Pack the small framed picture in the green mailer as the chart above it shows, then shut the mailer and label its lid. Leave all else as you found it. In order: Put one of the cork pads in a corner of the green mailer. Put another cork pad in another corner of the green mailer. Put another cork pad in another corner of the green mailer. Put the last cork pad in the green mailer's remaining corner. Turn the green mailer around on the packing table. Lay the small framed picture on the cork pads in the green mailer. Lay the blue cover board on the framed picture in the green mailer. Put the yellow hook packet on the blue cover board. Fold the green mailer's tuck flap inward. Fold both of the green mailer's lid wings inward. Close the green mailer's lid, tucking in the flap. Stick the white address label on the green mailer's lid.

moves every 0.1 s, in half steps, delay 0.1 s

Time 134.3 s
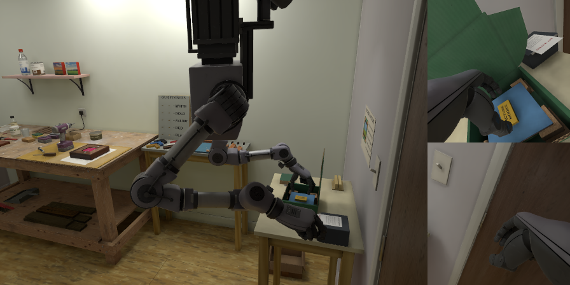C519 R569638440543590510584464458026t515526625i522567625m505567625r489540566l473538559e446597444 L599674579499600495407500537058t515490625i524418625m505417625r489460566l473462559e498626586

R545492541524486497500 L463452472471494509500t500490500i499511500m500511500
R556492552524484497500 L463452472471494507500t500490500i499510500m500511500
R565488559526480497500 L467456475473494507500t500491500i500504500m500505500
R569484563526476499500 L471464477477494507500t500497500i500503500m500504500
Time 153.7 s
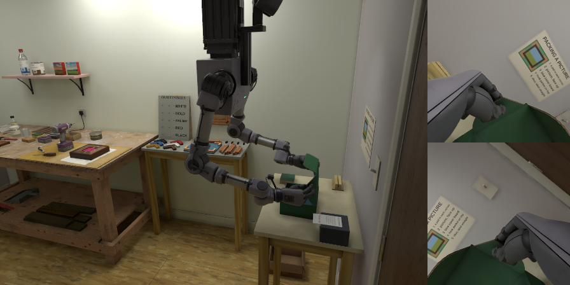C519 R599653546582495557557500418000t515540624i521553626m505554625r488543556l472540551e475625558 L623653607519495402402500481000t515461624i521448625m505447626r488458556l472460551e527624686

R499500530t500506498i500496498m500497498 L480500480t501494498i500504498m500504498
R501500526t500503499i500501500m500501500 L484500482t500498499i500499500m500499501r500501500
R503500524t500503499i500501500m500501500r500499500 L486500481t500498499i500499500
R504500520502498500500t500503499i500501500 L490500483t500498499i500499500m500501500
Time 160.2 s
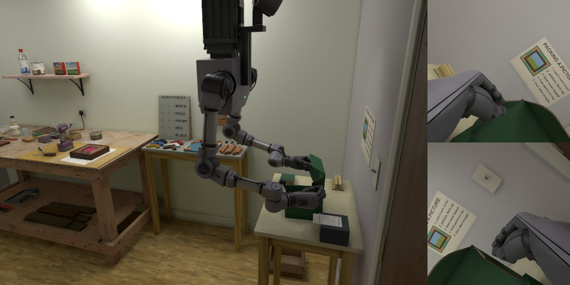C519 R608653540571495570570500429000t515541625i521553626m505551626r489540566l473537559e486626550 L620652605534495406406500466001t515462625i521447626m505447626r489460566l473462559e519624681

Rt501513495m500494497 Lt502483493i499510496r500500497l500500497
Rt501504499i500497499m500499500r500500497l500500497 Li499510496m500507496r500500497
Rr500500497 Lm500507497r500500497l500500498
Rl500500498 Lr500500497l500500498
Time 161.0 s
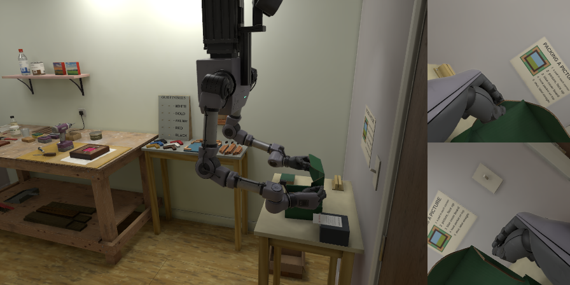C519 R609653540570495571571499430000t515540625i521555626m505554626r489540561l473537556e487626548 L620653605534495406406500466000t514462624i521447626m505447625r489460560l473462555e519624680

R509498489489474495500i502518498m500518498 L497500506506510495500i500499500m500499500
R509498493487474495500t500490499 L494498515507520493500t500501500i500498500m500499500
R510498495488474497500 L492498521509526493500t500505500i501494500m500495500
R510498497488474497500t500498500i500502500m500501500 L491498527509530491500t500509500i501488499m500492500r500500502l500500502
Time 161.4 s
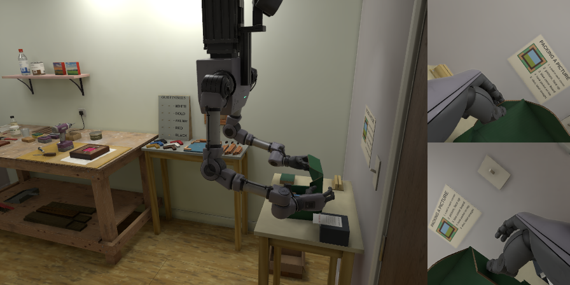C519 R610652538556499583582492444051t515514625i523579625m505580625r489540566l473537559e494625540 L619653606527497404404504473003t514463624i521445626m505445625r489460562l473462556e520623684

R510498497488474497500 L495498527509530491500t500511500i501488499m500489500r500500503l500500503
R510498499488474497500 L503498526511530491500t500511500i501489500m500488501r500500503
R510496499487474495500t500501500 L512496521511532489500t501511500i501490500m500488500r500500502
R510496501489474495500 L524494516509532489500t501511500i501490500m500489500l500500501
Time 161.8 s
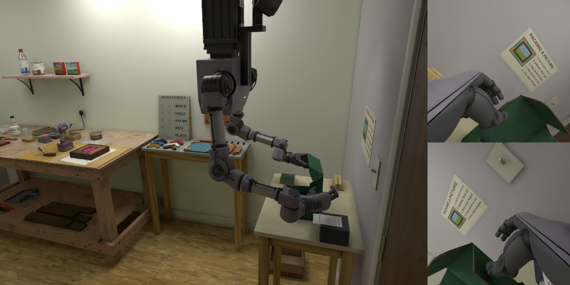C519 R612652538540506592591486462055t515512625i524581625m505582625r489540566l473537560e503623535 L617652611505503400401511495027t514475624i522432625m505433625r489460565l473462558e527622694

R510496501490474497500 L533496511511532489500t500511500i501489500m500489500
R510496501488472497500 L541496506511532489500t500507500
R508496503487472495500 L540496496511530491500t500503500
R509496505487474495500 L538496484511530491500i500499500
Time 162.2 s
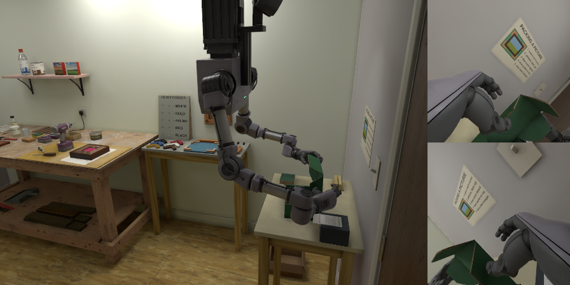C519 R613652538522512597596481481054t515512625i524581625m505582625r489540566l473537560e514621531 L623652614483511402404519519053t515487624i524419625m505420625r489460566l473462559e541622697

R509496507487474495500 L535496472511532491500
R507496511488474497500 L528496463511530491500
R505496513490474497500 L522496457511528489500
R503496514490480497500 L512496461509524491500
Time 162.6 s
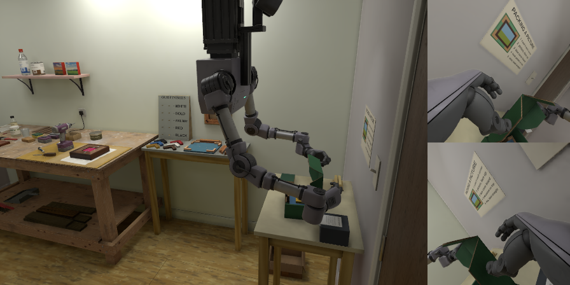C519 R614651540503521598597477502054t515512625i524581625m505582625r489540566l473537560e525617529 L629651609462520410412523542055t515488624i524419625m505419625r489460566l473462559e555623690

R501498510494486499500 L507498471506516495500
R499500508
hold
hold
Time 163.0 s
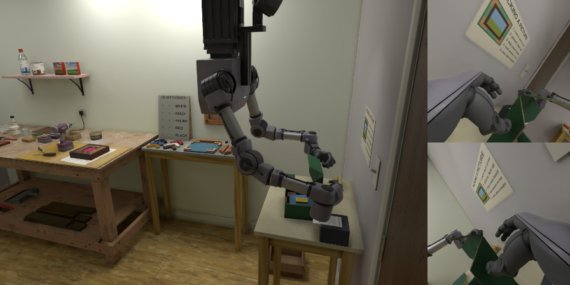C519 R614651542493525597596476513054t515512625i524581625m505582625r489540566l473537560e531614529 L631651603452525416419524553055t515488624i524419625m505419625r489460566l473462559e562623682

hold
R494500499500502498500 L496500498500502500500
R486502500 L491502495
R483504506500502500500 L483502492500502500500
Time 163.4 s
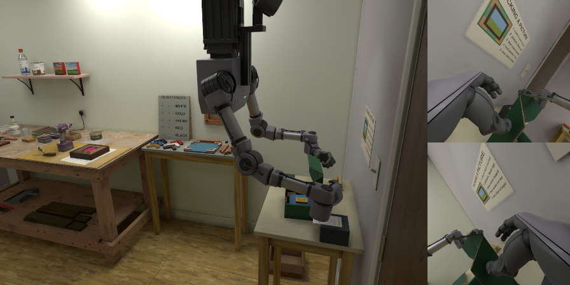C519 R613651542494525597596475513054t515512625i524581625m505582625r489540566l473537560e530615529 L631651603452525416419524554055t515488624i524419625m505419625r489460566l473462559e561623682

R487502513 L477502490
R488504519 L475502493
R490504517 L477504492
R492504515 L479504490
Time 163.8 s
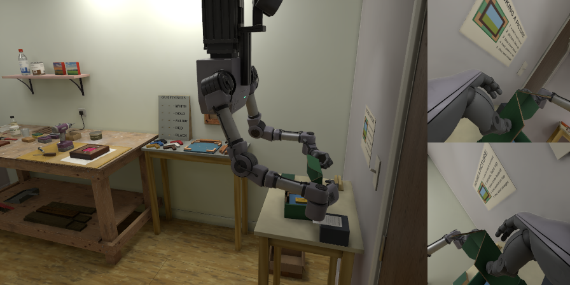C519 R610652545494525597596476512054t515512625i524581625m505582625r489540566l473537560e525617531 L626652601451525417420524554054t515488624i524419625m505419625r489460566l473462559e558624682

R494504515 L481504488
R494502517 L483504488
R496502517 L485502488
R498502516t501500500 L486502485
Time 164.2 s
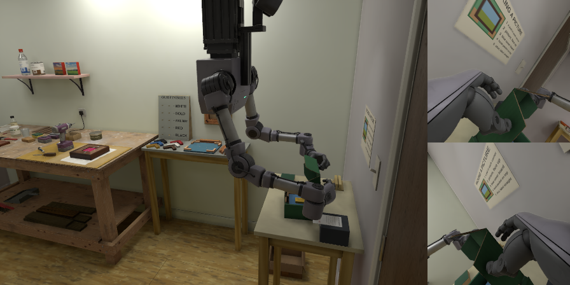C519 R609653548494525597596475512054t515512625i524581625m505582625r489540566l473537560e522619533 L622653599451525417420524554054t515488624i524419625m505419625r489460566l473462559e554625681

R500502514 L486504483
R501502514 L490502481
R502502516 L492502481
hold
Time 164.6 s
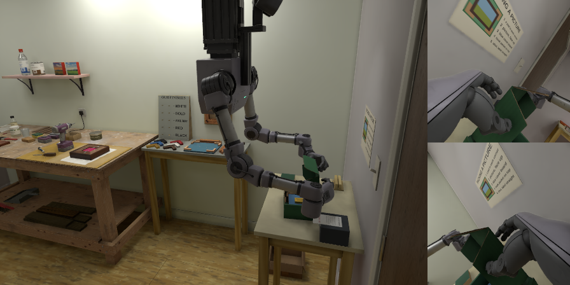C519 R609653551494525597596475512054t515512625i524581625m505582625r489540566l473537560e521620535 L619653596451525417420524555054t515488624i524419625m505419625r489460566l473462559e552626678

R500500504
hold
hold
R490504499498498496500i500498500m500498500 L486502500500498496500t500498500i500502500m500502500
R478508500497496492500i500495500m500495500 L472506501499496490500t500495500i500505500m500505500
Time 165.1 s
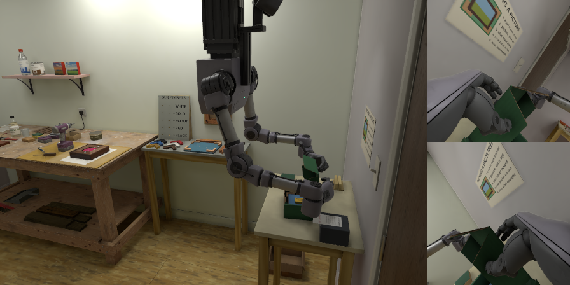C519 R609653552494525597596476512054t515512624i524581625m505582625r489540566l473537560e521621536 L619653594451525417420524555055t515488624i524419625m505419625r489460566l473462559e551626677

R466514504497498486500t500504500i500498500m500498500 L460516504497496486500i500502500m500502500
R462522506496500482500t500508500i500498500m500499500r500500498l500500498 L459522508494498483500t500490499i500504499m500504499r500500498l500500498
R461528508496500478500r500500497 L461528508494500481500t500486498i500506499m500506499r500500497
R461534508495500476500t499507499i500495499m500497499r500500497l500500497 L463534508495500476500i500506499m500506499r500500497l500500497
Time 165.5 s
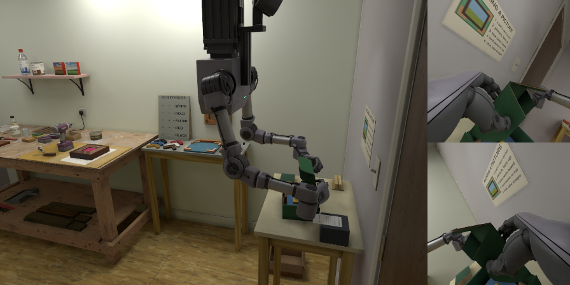C519 R603656553495528596593467514049t516515625i523579625m505578625r489540566l473537559e517622536 L612656595455528415421533552045t515482624i523422625m505422625r489460565l473462559e545627679

R463540508495500476500i499493499m500496499r500500497 L462540506495500476500i499507500m500505500r500500497
R467542508495500476500l500501498 L464544506495500476500t500497500m500503500r500500497l500500498
R475540507496500478500t500504500i500495500m500496500r500501498 L474542505494500479500t501499500i500503500r500500497l500500498
R482536504496500482500t501505500i500497500r500501498l500501498 L480536504496500480500t501501501i500501500m500501500r500499498l500500498
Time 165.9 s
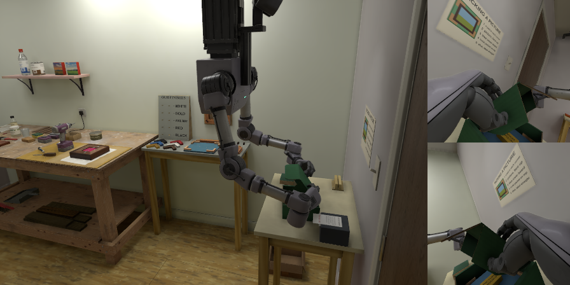C519 R595664554501532595586452516041t515519624i523575625m505576624r489540562l473538556e514622536 L605664597461532414429548551033t515475623i523427625m505427625r489460561l473462556e541627680

R490522503497500488500r500501498 L490522501t501502500l500499499
Rt501503500m500498500 L496508498i500499500m500501500r500499501
Rt501501500i500501500 L500504498500500500500t500502500m500501500r500500502l500499501
Rm500499500r500500501l500500501 Li500498500r500500503l500500502
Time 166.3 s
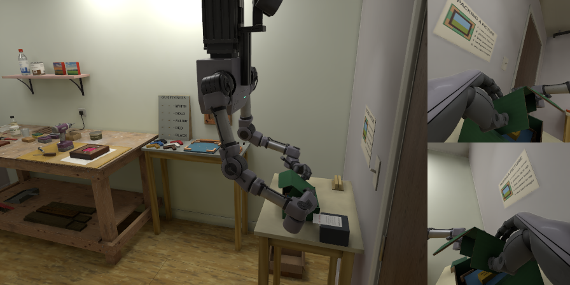C519 R593669555504534594581444517039t515520624i523573625m505576625r488542559l473539554e515622536 L602669597464534413433555550035t515477623i523428625m505426625r488459559l473462554e542627679

Rt501500500r500499502 Lt500502501
R498500498 L498500498502502502500m500501500r500500502l500501502
R490502483500498502500m500499500r500500499 L494498499508508501500t500503500i500498500m500499500r500501502
R480502468500496502500t500501500m500501500l500500499 L492496499516514500500t500506500i500496500m500496500r500501503l500500502
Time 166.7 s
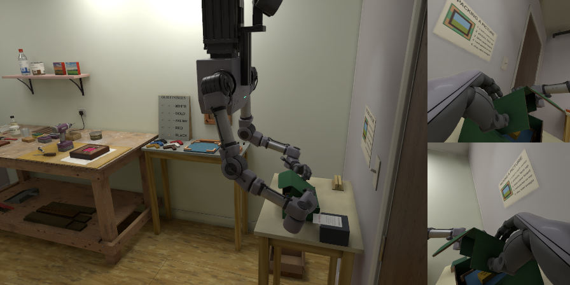C519 R593669555504534594581444517041t515519624i523574625m505576625r489541561l473539555e515622535 L602669597463534414433555550038t515479624i523426625m505426625r489459562l473462556e542627679

R483496458t500499500 L494496499516514500500t500507500i501494500m500495500r500501503l500500503
R489488457i500501500 L496496500512510499500m500495500r500500502
R492468463498502498500t500498500i500502500m500501500 L498498502508504499500
R491448475494502497500t500495500i501506500m500505500r500499503l500499503
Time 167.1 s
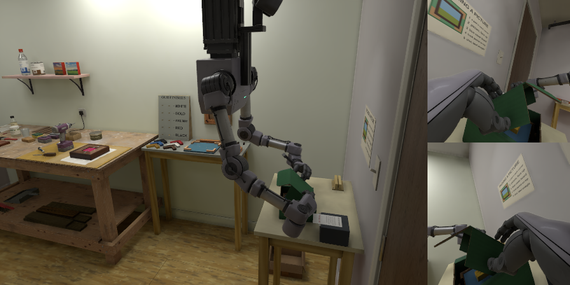C519 R590668547502534594581445518042t515518625i523574625m505577625r488541559l473539554e516620530 L601668598456543421439550561050t515485624i523421625m505419625r489460566l473462559e542627679

R489438491491502493500t500492500i501509500m500508500r500499505l500499504 Lt500501500
R490430505489504491500t500489500i501511500m500510500r500499505l500499504
R488428519489508489500t500489500i501511500m500511500 Lm500502500
R485426532486510485500t500489500i501511500m500511500r500500502
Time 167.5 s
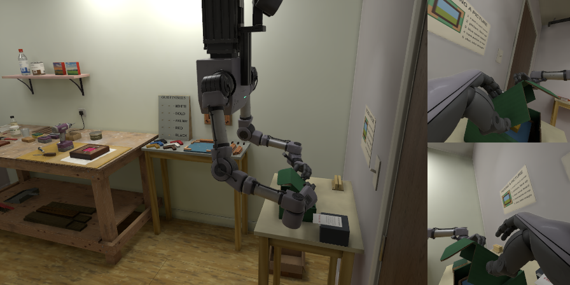C519 R588656544505540591579443520059t515511625i524584625m505585625r489540564l473538558e503621528 L601668598456544422439549562053t515486624i524419625m505418625r489460566l473462560e541627679

R483438546486514483500m500507500l500500501
R478448559486518481500m500502500 Lm500503500
R473466571486522481500 L498502500
R474482579486524483500
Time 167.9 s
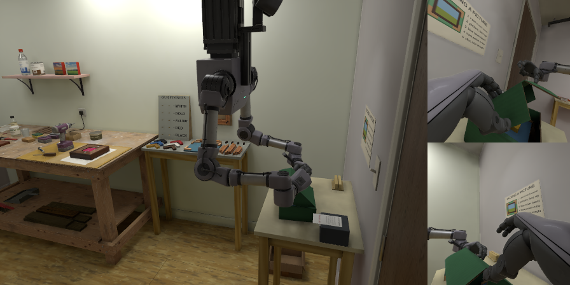C519 R585643553519549585575436520080t515500625i525594625m505595625r489540566l473537559e485621532 L601668598456544422439549562053t515487624i524419625m505418625r489460566l473462560e541627679

R480494577488524485500 Lm500503500
R487500568489522489500
R493510551491516493500
R500516534495510494500
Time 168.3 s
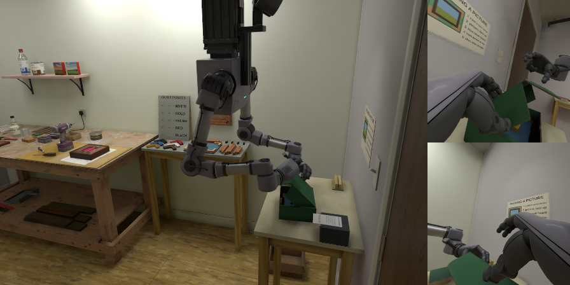C519 R581641568538554575571430514080t515499625i525594625m505594625r489540566l473537559e471623550 L601668598456544422439549562053t515487624i524419625m505419626r489460566l473462560e541627679

R502512518498506498500 Lm500504499
hold
hold
hold
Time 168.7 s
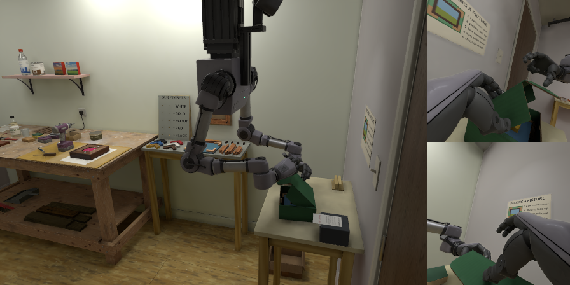C519 R582643572543555572570429512080t515499625i525594625m505594625r489540566l473537559e470623559 L601668598456544422439549562052t515487624i524419625m505419625r489460566l473462560e541627679

R489502507500502500500
R480504516500506500500 L502498502
R483518514 L519484508504504502500m500503500
R496528504 L541468510510510501500
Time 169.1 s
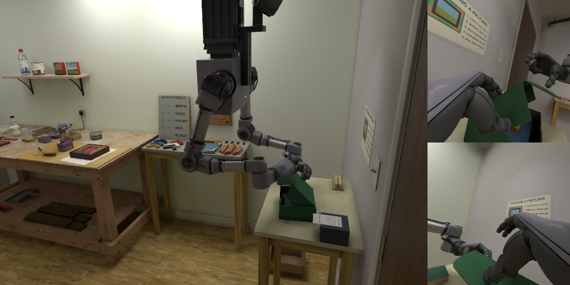C519 R580643574544555571570430510080t515499625i525594625m505594625r489540566l473537559e467622561 L601668598456544422439549562052t515487624i524419625m505420625r489460566l473462560e541627679

R504522500 L567468487518516500500m500500501
R502512500 L578480457526518499500m500498500
L571494430530510499500m500498500
R502504498t499498499 L558506417532504497500m500498500
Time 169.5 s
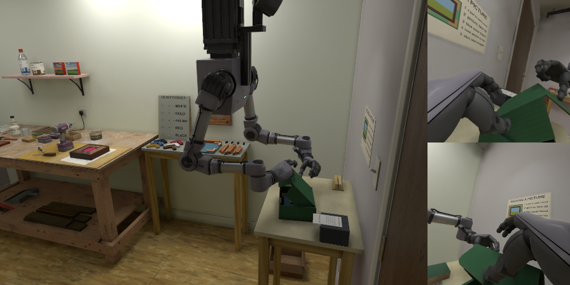C519 R579647575545555571570429510079t515500625i525594625m505594625r489540566l473537559e467622562 L613663596448553433445540573051t515487624i524420625m505421625r489460566l473462560e553627673

R500504498 L539522415534504496500
R502504500 L531536418532504495500
R500504500t499498500 L524546423526498497500
R500504500 L520554423518492500500
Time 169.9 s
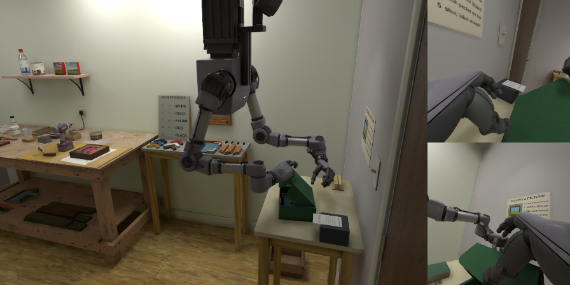C519 R579648574545555571570430510080t515500624i525594625m505594625r489540566l473537559e468622562 L622668579447567448449524583052t515487624i524420625m505420625r489460566l473462560e563624651

L515552432512488503500
R502504500 L510546445508484501500
R502504500 L498540464504486502500
R500504500 L490536479502490500500
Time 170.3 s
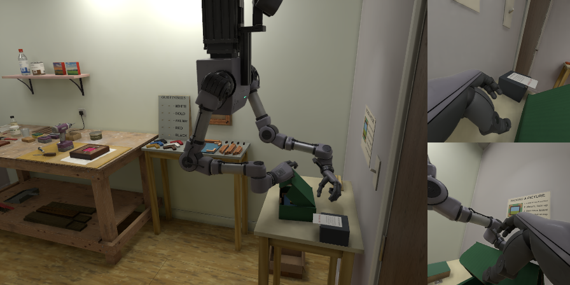C519 R580649574545555571570430510081t515499624i525594625m505594625r489540566l473537559e468623562 L626679565450571451442514580052t515487624i524420625m505420625r489460566l473462560e569619638

L491522493
hold
hold
Rt499500500
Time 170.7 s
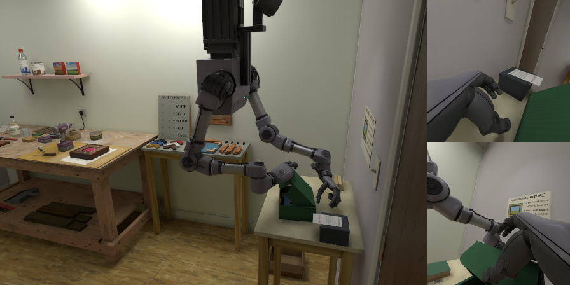C519 R580649574545555571570430510081t515499624i525594625m505594625r489540566l473537559e468623562 L624683562452572450439514578052t515487624i524420625m505420625r489460566l473462560e569618637

Rt499498500i500501500m500501500
R504500502496506500500t498497500i500502500m500503500 L492500505500498500500
R506500501492512501500i500501500m500501500 L485500510
R506502503492514501500t499495499i500504500m500504500 L483500510
R510506499492514501500t499497499i500502500m500502500 L490498503
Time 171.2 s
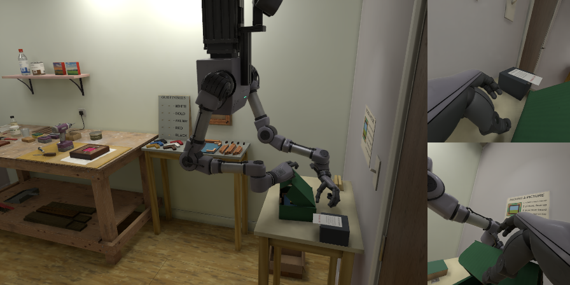C519 R580649574547557567571430509084t514497624i525596625m505596625r489540566l473537559e467622564 L623684563452572449438514577052t515487624i524420625m505420625r489460566l473462560e566619637

R514508499492512505500t500494499i500504500m500505500 L496500500
R516510498493510507500t499497500i500501500m500501500 L498500500
R518512498499504508500t499495499i500503500m500504500
R520514498503498510500t499498500i500501501m500501500
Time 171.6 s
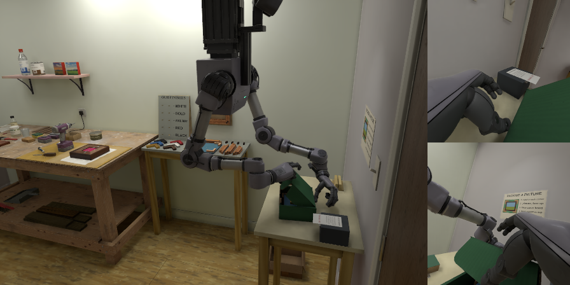C519 R583651574551562560574433506093t515492624i525600625m505600625r489540566l473537559e468622572 L621683563452572449438514577052t515486624i524420625m505420625r489460566l473462560e564620638

R516516496507492509500t499497499i500502500m500502500
R512520499511486507500t500502501i500498500m500499500 Lt502502501
R506524497512484503500t500504502i500500499 Lt502503501
R504524500512486503500t500506502 Lt503504501
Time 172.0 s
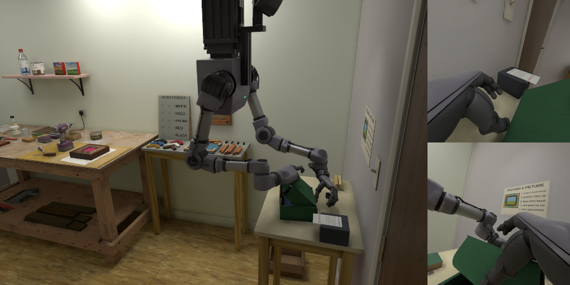C519 R586654573544562565578438507096t515487623i525599626m505602625r489540566l473537559e474624569 L622683564453572449438514577050t513484624i524420625m505420625r489460566l473462560e564620638

R500516500508490501500t499506502i500504498
R500506500504496500500t499503501i500504498 Lt503503500
Rt499505501
Rt499506501
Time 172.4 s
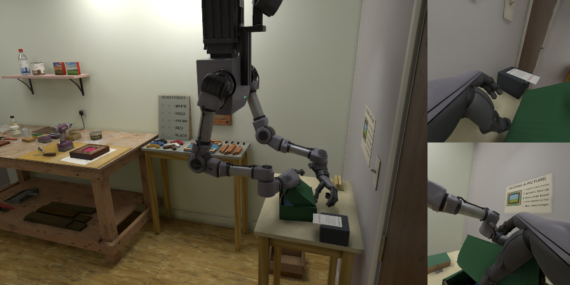C519 R586657573538559571578438509094t515490624i525598627m505601625r489540566l473537559e477625564 L621683563452572449438514578052t514486625i524420625m505420625r489460566l473462560e564620638

Rr500499501
Rt499506501 Lt502503500
hold
R498506500500498500500t498506501 Lt503504500
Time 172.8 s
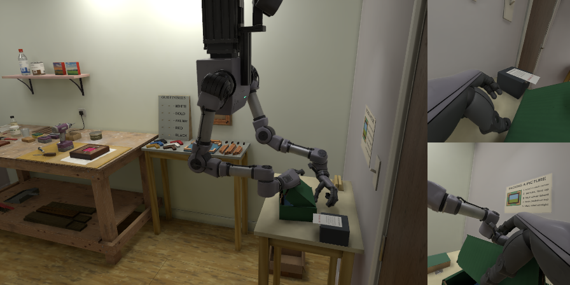C519 R586657573538559571578438509092t516492624i525598627m505601625r489540566l473537559e477625564 L621683563452572449438514578052t515486625i524420625m505420625r489460566l473462560e564620638

R496512500498496502500t499506501m500498500
R498518498500496500500t499504501i500502499m500497500
R498524498502498498500t499504500m500496500r500500499
R494528499503498494500t499501500m500496500
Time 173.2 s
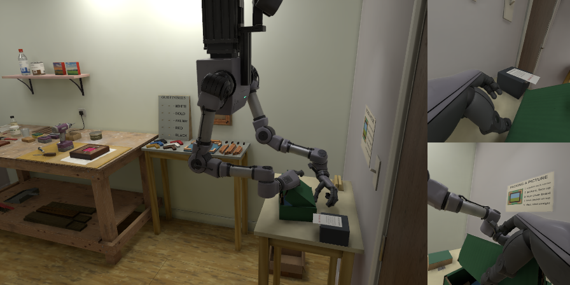C519 R586659573536560572578439511089t516494624i525597627m505599625r489540567l473537559e478626563 L621683563452572449438514578052t516487625i524420625m505420625r489460566l473462560e564620638

R490530499503498492500i500502498m500496500
R488530499501498492500i500499498m500496500 Lt501503500
R486530501499498490500t499505501i500503499m500499500
R484528502499500490500t499510502i501505500m500498500r500500499l500500499
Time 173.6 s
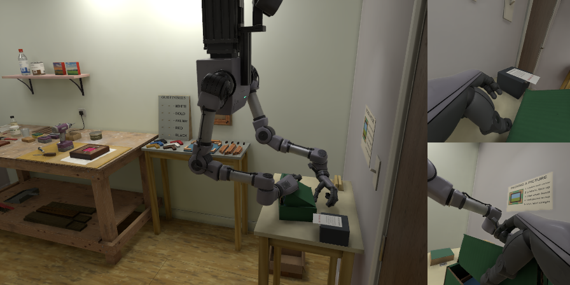C519 R584665573538557573575435512088t516492624i525596626m505594625r489540565l473537559e478626560 L621683563452572449438514578053t516488625i524420625m505420625r489460566l473462560e564620638

R484524502499500490500t499515502i500502501m500496500r500500497l500500497 Lt500502500
R490514501t500516502i500497501m500495500
Rt500515501i500496501m500496500r500500497 Lt499501499
R500502500t500512501i500496501m500497500r500500497l500500498 Lt499500499
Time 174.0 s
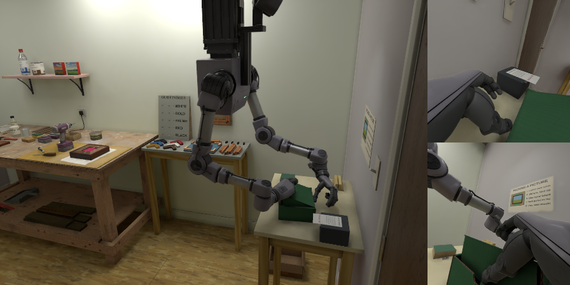C519 R581669574541556572571431513080t516500625i525599627m505590625r489540563l473538557e478625559 L621683563452572449438514577054t516488624i524420625m505420625r489460566l473462560e564620638

Rt499511500i500497500m500497500l500500498
Ri500497500r500500497l500500498 Lt499500500
Rt500510500m500498500r500501497l500500498
Rt500510499i500498499m500497499l500500498
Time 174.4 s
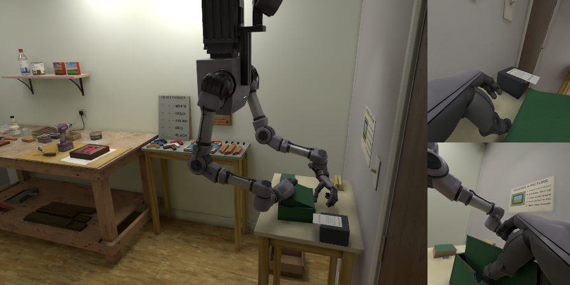C519 R581669574541556572571431513070t516505625i525594627m505586625r489541560l473538556e478625559 L621683563452572449438514577053t515487624i524420625m505420625r489460566l473462560e564620638

Rr500501497l500501498 Lt500500501
Rt500510499i500497499m500497499l500501498
Rt499494499i500499499m500507501r500498506l500499506
Rt499493499r500498508
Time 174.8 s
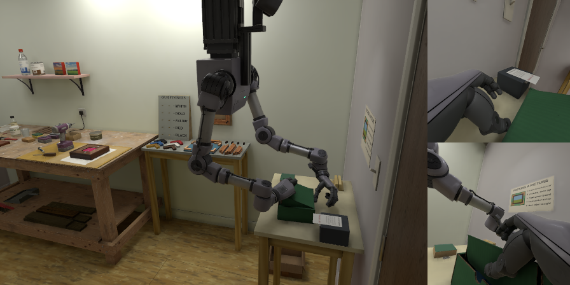C519 R581670574541556572571431513064t516508625i524591626m505583624r488542557l472539554e478626559 L621683563452572449438514577052t515486624i524420625m505420625r489460566l473462560e564620638

Rt498493499r500498509l500499507 L500498500t500502500
Rt497496500r500500507l500500502 L506492501
Rr500500506l500500499 L509474509498498498500
Rt497500500 L511444523491496495500
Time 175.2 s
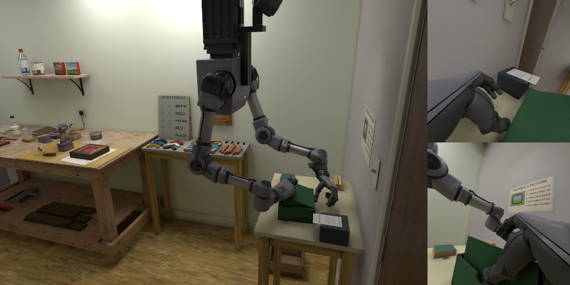C519 R581669574541555572571431513075t516500624i524590626m505591625r489540567l473538561e478625559 L622683564452572449438514577052t514486624i524420625m505420625r489460566l473462560e564620638

Rr500500499 L496432541485494492500t501500500
Rt497501500r500500496 L470442560483494490500
Rt497497500i500504500m500504500 L442462563483494490500t500499500
R498500502t497495500i501505500m500505500l500499500 L425468546481494490500
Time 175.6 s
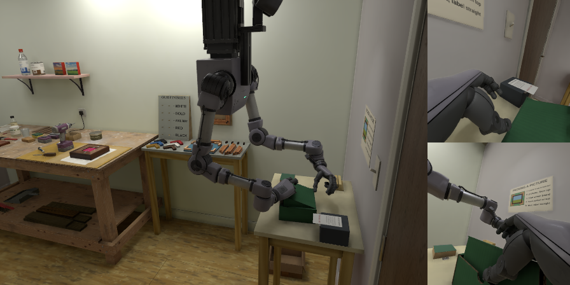C519 R581669573541555572571431513075t515500624i524590626m505591625r489540568l473538559e478625559 L621670571459570442436524573053t515487624i524420625m505420625r489460566l473462560e553625646

R496500500 L419472531483494490500
R492502501t498494500 L426480520
R486500501t499494499i500501500 L439492515
R478498502 L461510508
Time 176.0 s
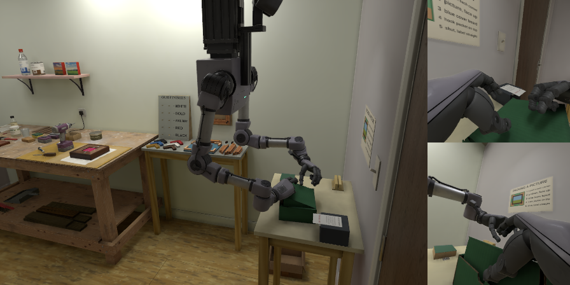C519 R580669574541555572571430512080t514500625i525595626m505595625r489540566l473537560e477625559 L605665579466566433436535568052t515487624i524420625m505420625r489460566l473462560e533627654

R470496497t499493498 L474524505
R464492484 L486526503
R461484470t501500500l500501500 L490526503
R463474458t501503501 L492528501
